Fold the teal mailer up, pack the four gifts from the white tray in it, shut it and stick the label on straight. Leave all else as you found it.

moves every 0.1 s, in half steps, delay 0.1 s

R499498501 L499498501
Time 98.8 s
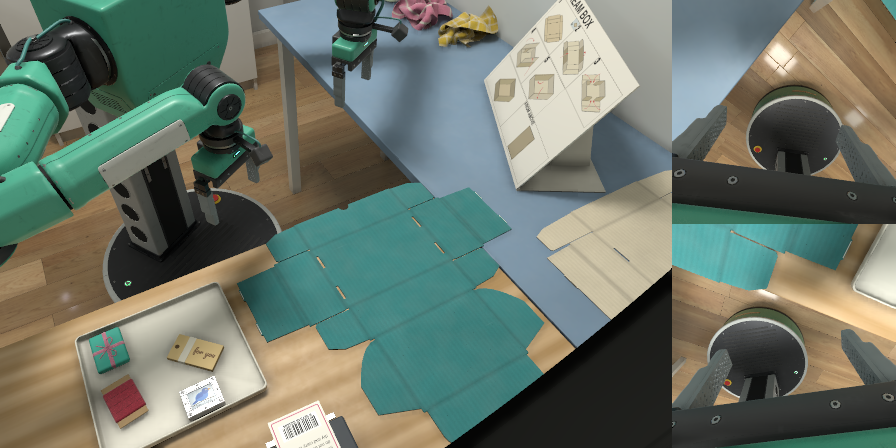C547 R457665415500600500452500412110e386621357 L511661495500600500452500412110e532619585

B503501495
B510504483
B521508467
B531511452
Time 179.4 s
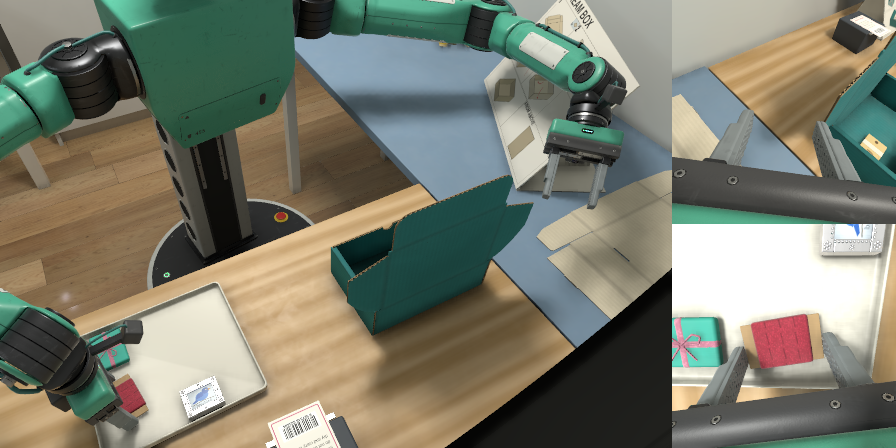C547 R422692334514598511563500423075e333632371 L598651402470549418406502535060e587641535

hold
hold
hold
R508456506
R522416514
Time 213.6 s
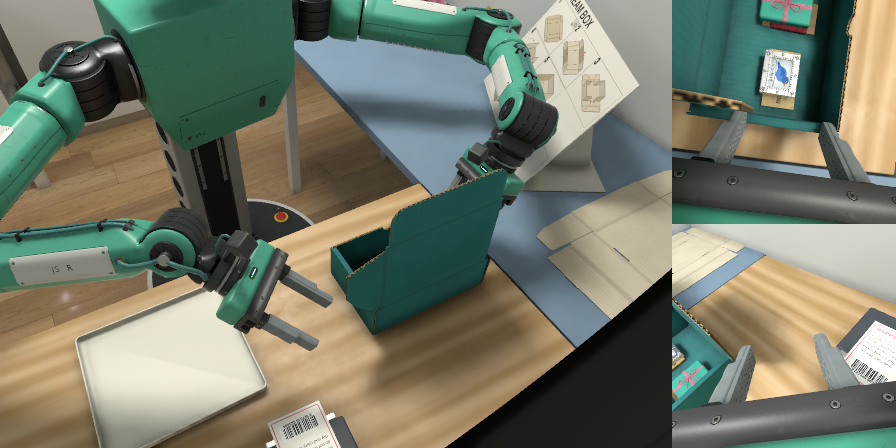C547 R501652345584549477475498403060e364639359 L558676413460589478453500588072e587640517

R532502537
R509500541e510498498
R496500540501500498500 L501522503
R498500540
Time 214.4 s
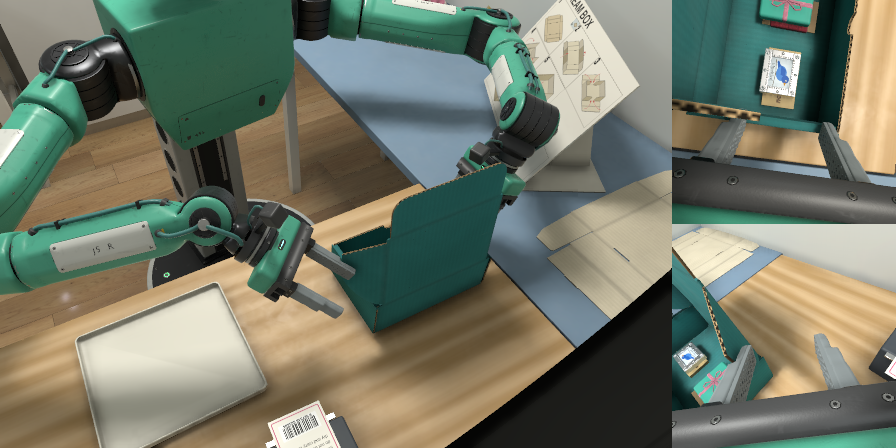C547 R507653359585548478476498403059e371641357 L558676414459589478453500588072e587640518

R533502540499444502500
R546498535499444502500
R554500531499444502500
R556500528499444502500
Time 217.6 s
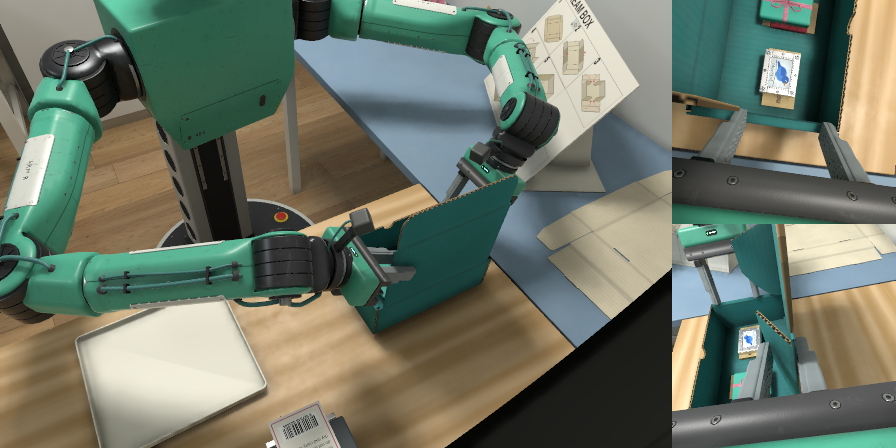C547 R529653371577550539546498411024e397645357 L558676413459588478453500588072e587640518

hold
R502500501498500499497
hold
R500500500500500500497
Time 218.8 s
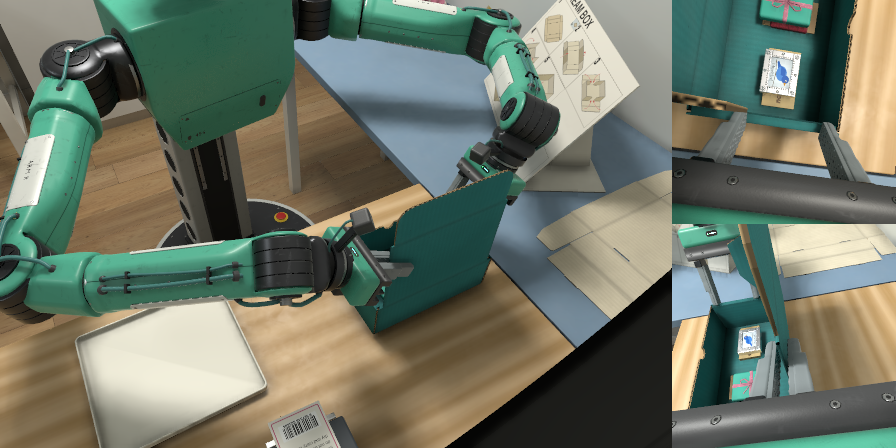C547 R529653371577550539547498412008e397645357 L558676414459588478453500588072e587640518

hold
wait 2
R500500500500502500500
R499500502
R495500511500500500500e496494498
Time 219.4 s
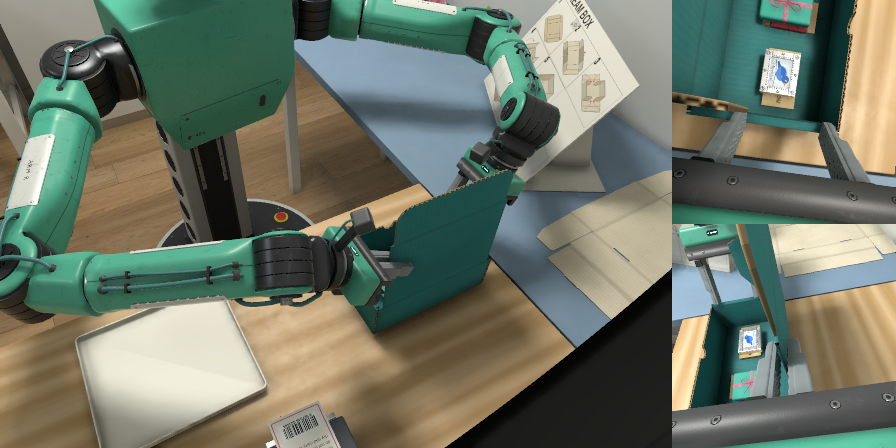C547 R529653371577550540547498412008e397645357 L558676413459588478453500588072e587640518

R486500518498496499540
R458500508500496500540
R430500490502500501540
R415500471
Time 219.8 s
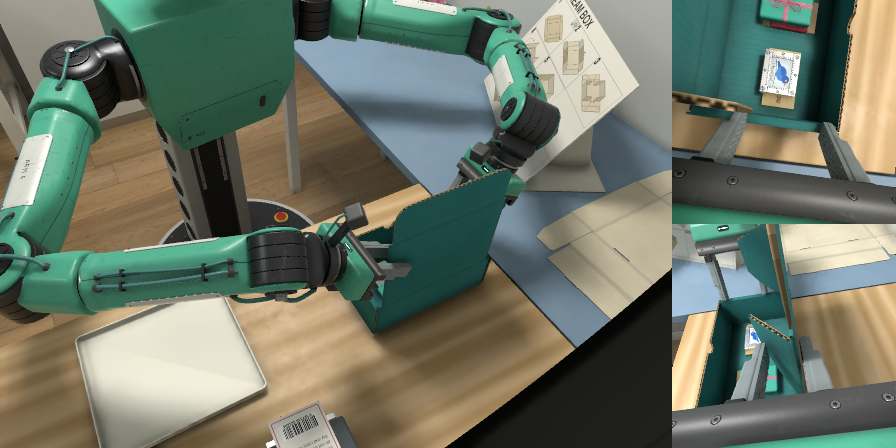C547 R525653374576550541549497413042e393645356 L558676414459588478453500588072e587640518

R420494462498500504500e432496502
R454466465492500518500e483454495
R489434474484500532500e532410490
R513420484480500542500
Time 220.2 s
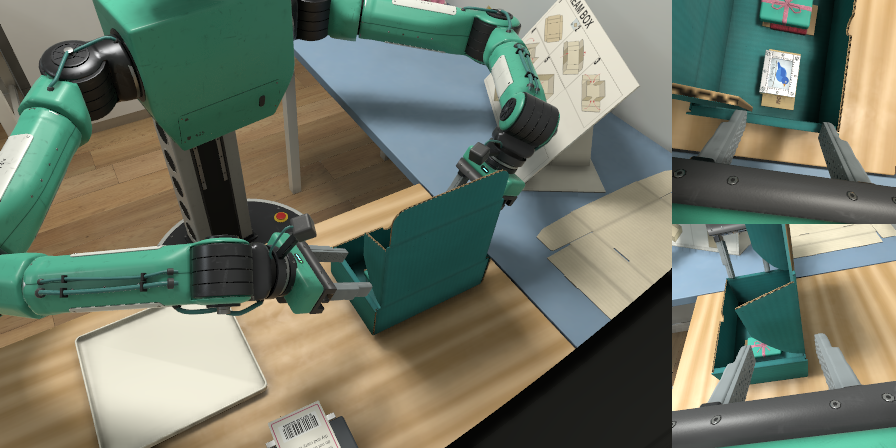C547 R510651367574554540548498413060e381642356 L558676413459589478453500588072e587640518

R519420486479500545500
R529430493475500548500
R540442502473500549500
R553452514472500551500
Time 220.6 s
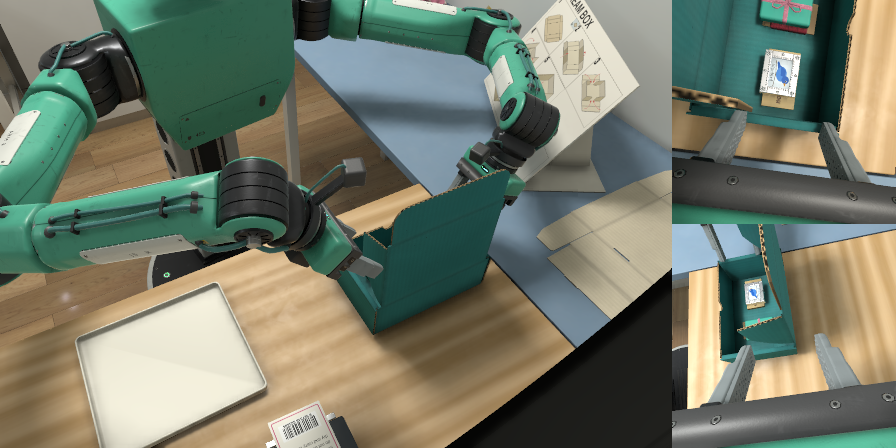C547 R513635363553579530549500413060e397620356 L558676413459588478453500588072e587640518

R560466523473500549500e640404559
R566480534475500544500
R570490540476500537500
R574500546478500536500
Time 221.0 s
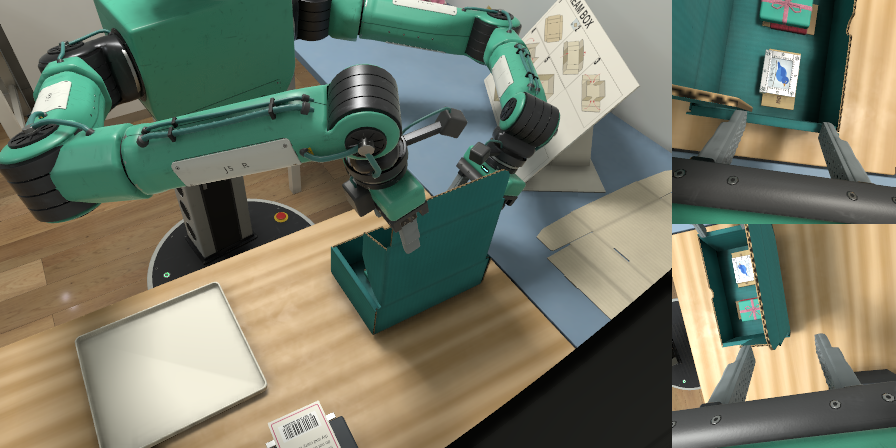C547 R525627367522597514549501413060e425601367 L558676413459588478453500588072e587640518

R568502544480500533500
R545502532487500521500
hold
hold
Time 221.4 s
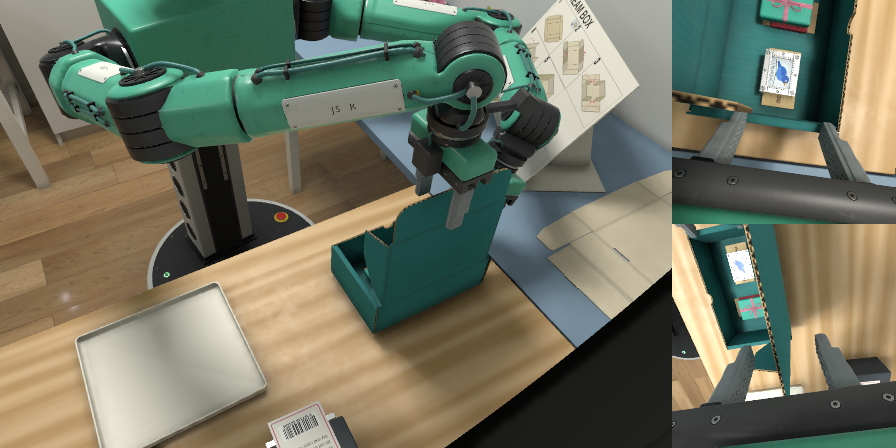C547 R539627376500600501549500413060e449595384 L559676414459588478453500588072e587640518

hold
R500502500
hold
R502502501
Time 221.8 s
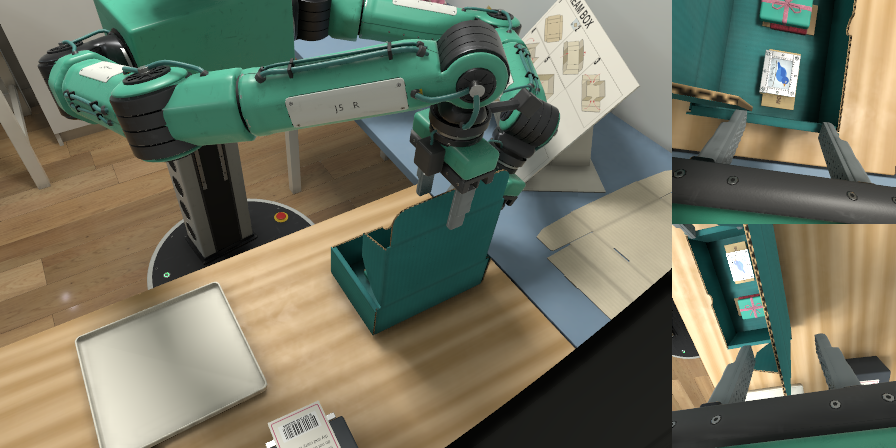C547 R538627376500600500549500413060e449596385 L558676413459588478453500588072e587640518

R504502502
R502502501
hold
hold
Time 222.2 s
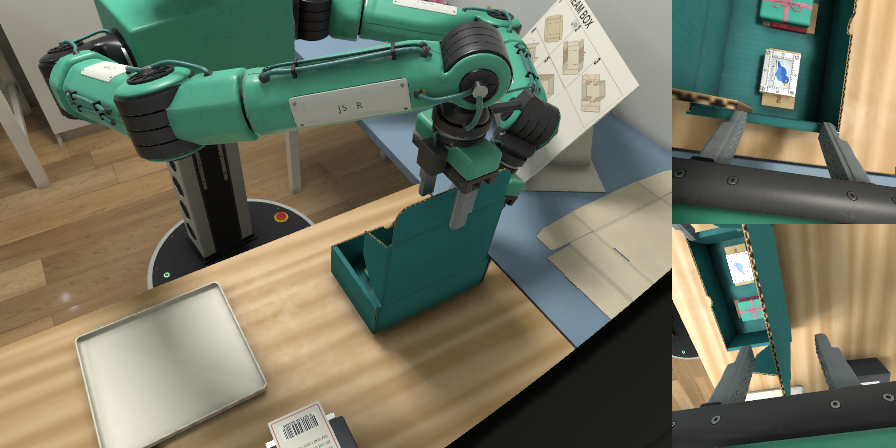C547 R539627376500600500549500413060e450596385 L558676414459588478453500588072e587640518

R497510501
R497516501500502500460
R498514499500502500460
R498504499500500500460
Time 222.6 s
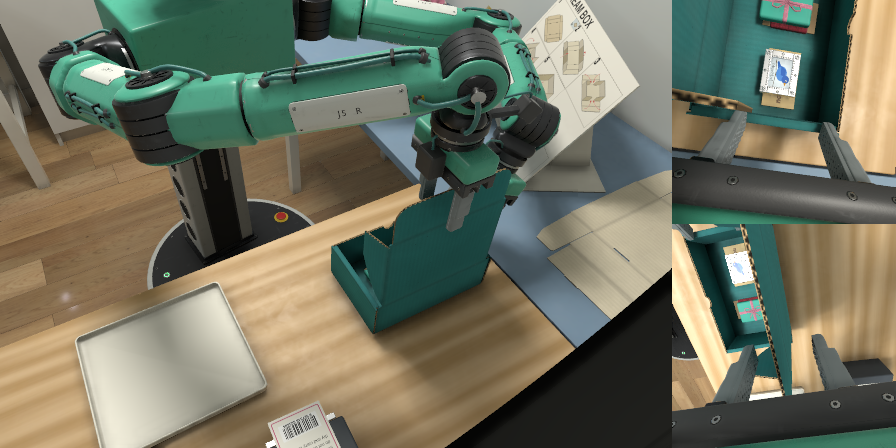C547 R539630376500600500548500412044e450597384 L558676413459588478453500588072e587640518

R500500500500500500467
hold
hold
hold
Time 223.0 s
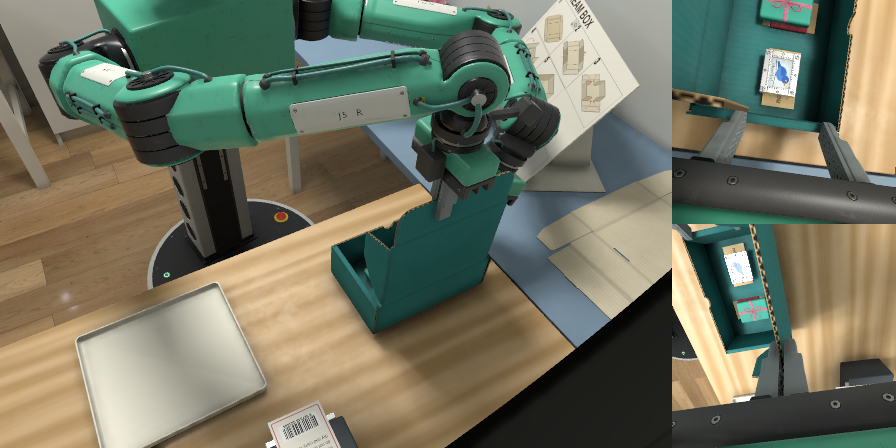C547 R539630376500600500548500412002e450597384 L558676414459588478453500588072e587640518

hold
hold
R498498499
R496498498
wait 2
R496496498500500500500
hold
R496496498496500498500
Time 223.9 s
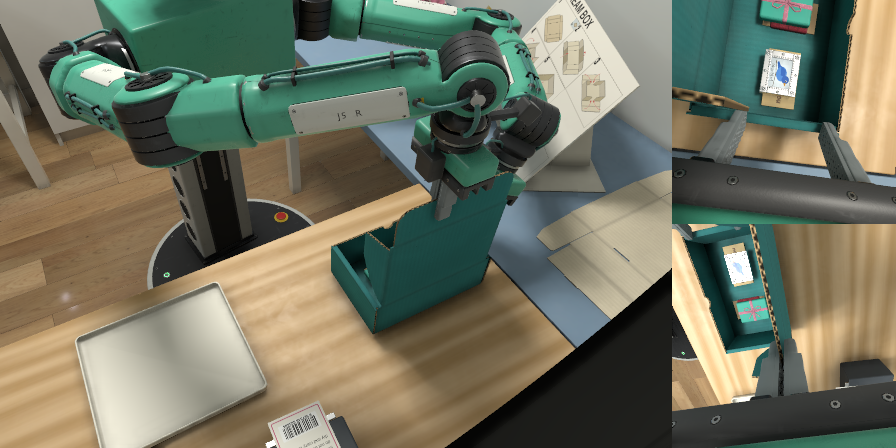C547 R539630376500600500548500412002e449597384 L558676413459588478453500588072e587640518

R494496504484500491500e477484488
R492498510468500482500
R490500513454500474500
R489500515445500471500
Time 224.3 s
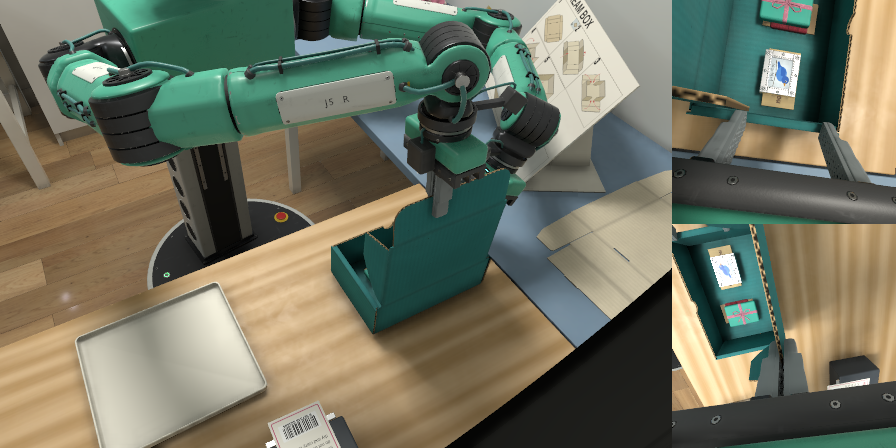C547 R538630377508599485547483414002e444594381 L558676413459588478453500588072e587640518

R489504515441500469500e453462489
R492506514441500469500e464462498
R493508512441500469500e478466506
R493510512443500470500e493474512
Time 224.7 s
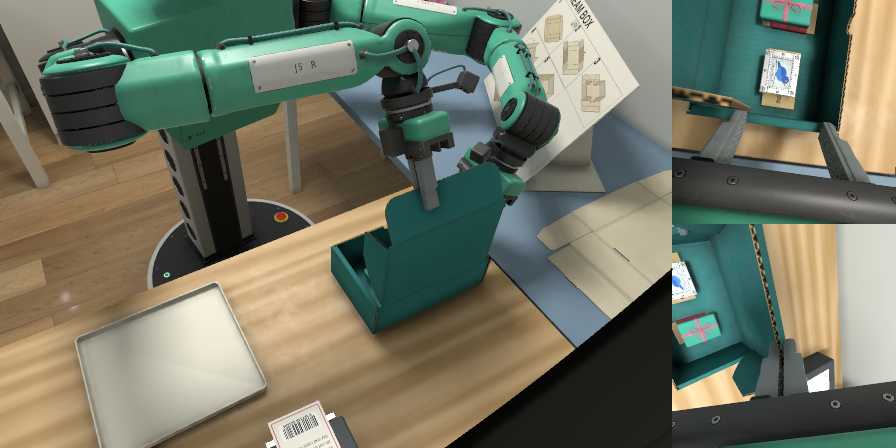C547 R536632381529581449539441429002e434587378 L558676413459588478453500588072e587640518

R494512510445500470500e506480516
R494514508445500470500
R495516507443500470500
R495518507446502469500
